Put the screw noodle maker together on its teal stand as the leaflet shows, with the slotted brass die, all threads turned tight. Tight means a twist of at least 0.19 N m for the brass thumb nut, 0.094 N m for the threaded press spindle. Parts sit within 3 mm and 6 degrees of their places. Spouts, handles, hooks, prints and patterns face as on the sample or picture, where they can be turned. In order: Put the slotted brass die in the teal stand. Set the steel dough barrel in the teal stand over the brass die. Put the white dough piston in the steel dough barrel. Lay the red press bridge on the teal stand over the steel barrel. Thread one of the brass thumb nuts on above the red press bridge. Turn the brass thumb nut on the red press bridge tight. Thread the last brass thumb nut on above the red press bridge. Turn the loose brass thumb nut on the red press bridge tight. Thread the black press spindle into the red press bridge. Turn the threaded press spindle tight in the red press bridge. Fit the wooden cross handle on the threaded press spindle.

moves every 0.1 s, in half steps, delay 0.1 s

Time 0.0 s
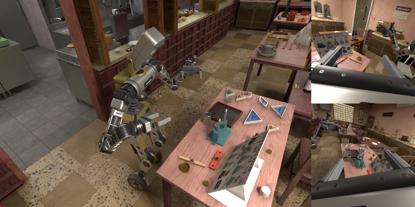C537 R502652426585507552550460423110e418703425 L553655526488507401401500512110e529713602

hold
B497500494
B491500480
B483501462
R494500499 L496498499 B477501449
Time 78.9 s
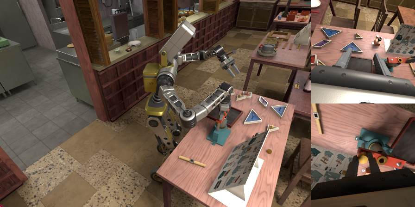C537 R592698470500600500519501598027e534662431 L634661539553564445428500430060e595661631

R498500500500578500500
R498500500500596500500
R498500500500604500500
R498500500500608500500
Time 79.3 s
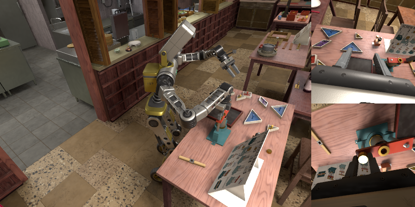C537 R592698470500600500576501565027e534662431 L634661539553564445428500430060e595661631

R498500500500608500500
R498500500500608500500
R498500500500608500500
R498500500498606500500
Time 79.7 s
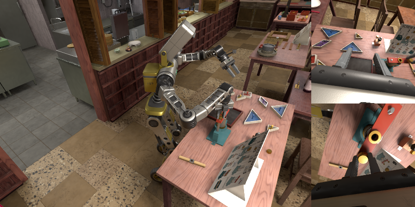C537 R592698470500600500599500489027e534663431 L634661539553564445428500430060e595661631

R498500500498606500500e502492500
R498500500498608500500
R498500500498608500500
R498500500498608502500
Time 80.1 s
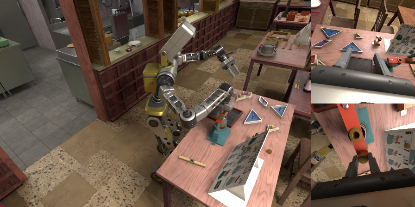C537 R592698470500600500561500421027e534662431 L634661539553564445428500430060e595661631

R498500500498608502500
R498500500498606502500
R498500500498606502500
R498500500498608502500
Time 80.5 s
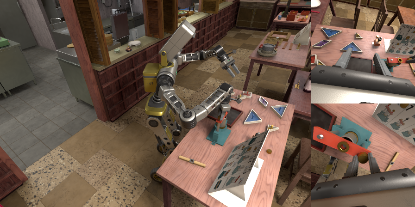C537 R592698470500600500485500401027e534663431 L634661539553564445428500430060e595661631

R498500500498608502500
R498500500498608502500
R498500500498606502500
R498500500498606502500
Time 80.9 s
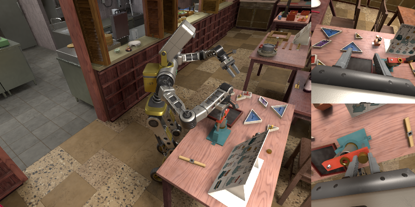C537 R592698470500600500418500443027e534663431 L634661539553564445428500430060e595661631

R498500500498608502500e500480498
R498500500500608502500
R498500500500608502500
R498500500500604502500
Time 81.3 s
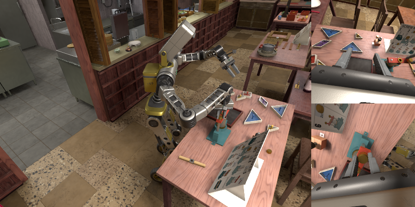C537 R592698470500600500402500520027e534661431 L634661539553564445428500430060e595661631

R498500500500582502500
R498500500500556502500
R498500500500530502500
hold
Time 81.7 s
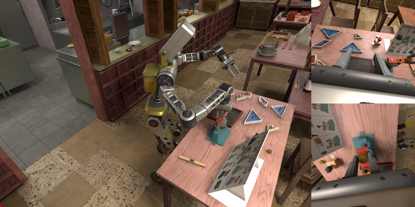C537 R592699470500600500421500561027e534662431 L634661539553564445428500430060e595661631

R498500500500502502500
hold
hold
R498500500500498502510
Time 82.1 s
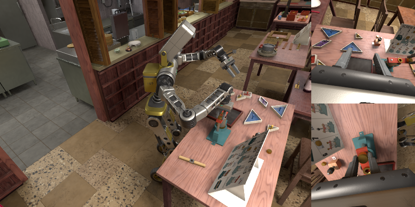C537 R592699470500600500421500562027e534662431 L634661539553564445428500430060e595661631

R498500500500498502508
hold
hold
R502500500500496500500
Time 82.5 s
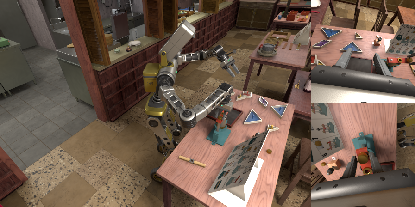C537 R591699470499600499421500561035e534662431 L634661539553564445428500430060e595661631

R500500500500474500500
R500500500500448500500
R500500500502422500500
R500500500502400500500e500494500
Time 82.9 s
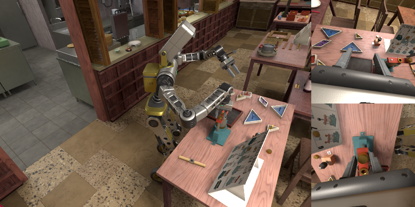C537 R592699470499600500404499529035e534662431 L634661539553564445428500430060e595661631

R500500500500392500500
R500500500500390500500
R500500500500390500500
R500500500500390500500
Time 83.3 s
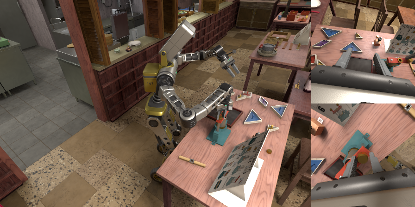C537 R592699470499600500414499450035e534661431 L634661539553564445428500430060e595661631

R500500500500388500500
R500500500502388500500
R500500500502390500500
R500500500500390500500e500496500
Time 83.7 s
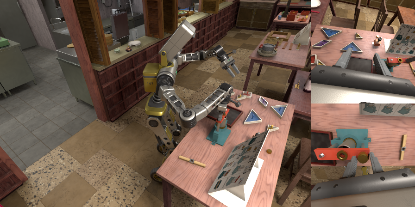C537 R592699470499600500479500402035e534661431 L634661539553564445428500430060e595661631

R500500500500390500500
R500500500500390500500
R500500500502390500500
R500500500502390500500
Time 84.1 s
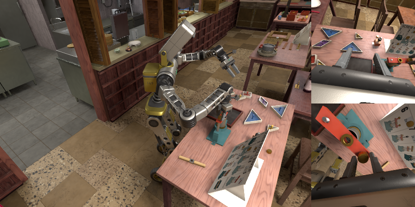C537 R592699470499600500559500419035e534661431 L634661539553564445428500430060e595661631

R500500500500390500500
R500500500500388500500
R500500500500388500500e502492500
R500500500500390500500
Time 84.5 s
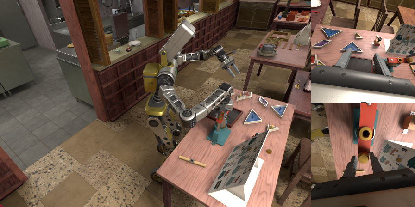C537 R592699470500600499600500500035e534661431 L634661539553564445428500430060e595661631

R500500500500390500500
R500500500502390502500
R500500500502390502500
R500500500500390500500
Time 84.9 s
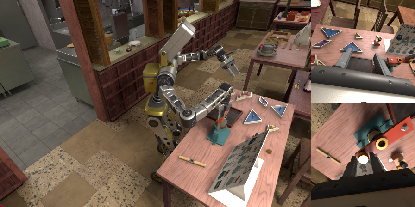C537 R592699470499600500575501566035e534661431 L634661539553564445428500430060e595661631

R500500500500390500500
R500500500500394500500
R500500500502414500500
R500500500500440500500
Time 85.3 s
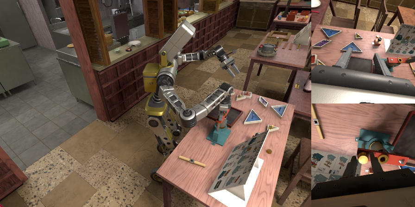C537 R592699470499600500509500600035e534661431 L634661539553564445428500430060e595661631

R500500498500470500500
R500500500500490500500
hold
R500500500500500500465
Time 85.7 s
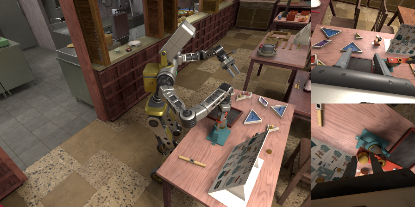C537 R592699470499600500495500600035e534661431 L634661539553564445428500430060e595661631

hold
hold
hold
R500500500500506500500
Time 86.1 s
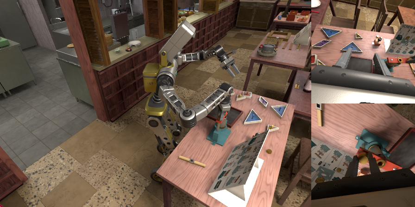C537 R592699470499600500495500600027e534661431 L634661539553564445428500430060e595661631

R500500500500526500500
R500500500500552500500
R500500500500580500500e500496500
R500500500500600500500
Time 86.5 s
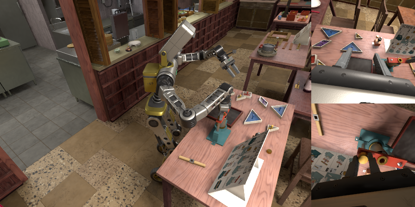C537 R592699470499600500532500595027e534661431 L634661539553564445428500430060e595661631

R500500498498608500500
R500500498498610500500
R500500498498610500500
R498500498498610500500
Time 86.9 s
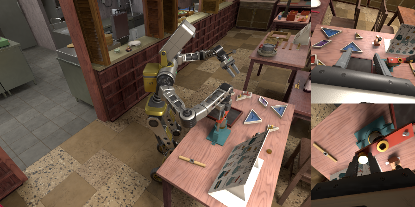C537 R592699470499600500591501541027e534661431 L634661539553564445428500430060e595661631

R498500498498612500500e500496500
R498500498498612502500
R498500498498610502500
R498500498498610502500
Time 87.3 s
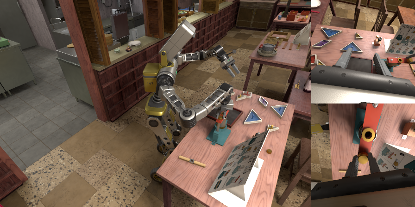C537 R592699470500600501592501460027e534661431 L634661539553564445428500430060e595661631

R498500498498610502500
R497500497498610502500
R497500497498610502500e502492500
R496500499498612502500
